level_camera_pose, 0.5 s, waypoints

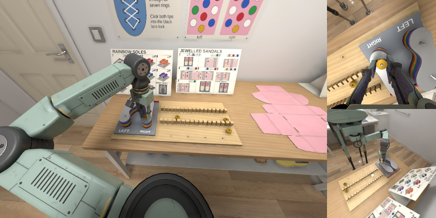R -89 404 364, 0 100 0, -85 0 53, 25. Base. Head 3 45. Camera 497, 0 71 71, 100 0 0
R478601341500600500415500553025 B500500500 E500500

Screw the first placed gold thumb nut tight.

R478601341500600500402500480040
